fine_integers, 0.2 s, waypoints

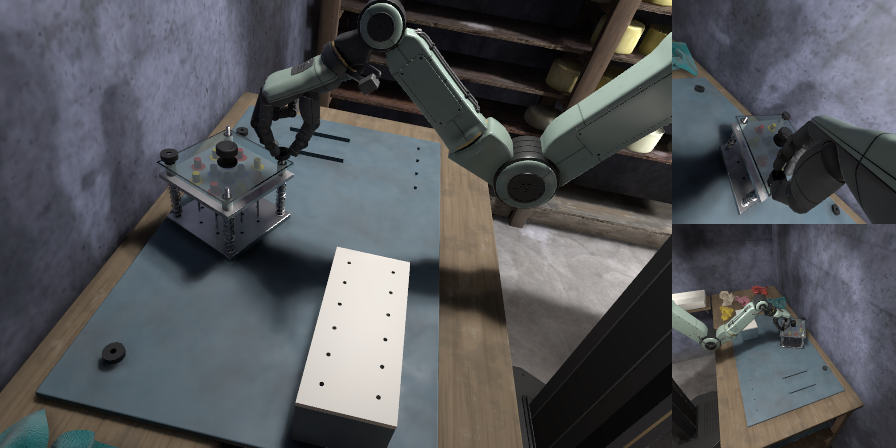R 709 -8 1064, 7 1 -100, 98 17 7, 16, tips 20 36 148, 31 69 149, 8 73 150, -13 51 69. Base. Camera 547 664 1493, 5 -75 -66, -98 -17 12
70859,-788,106429,19989,23627,809,1552,1968,3644,14797,3054,6862,14932,819,7350,14987,-1332,5077,6860,0,0,0

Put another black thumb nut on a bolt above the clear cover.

70879,-795,106060,19987,23629,805,70,1968,4171,14683,3033,6745,14900,798,6854,14788,-1329,5062,6939,1,0,1
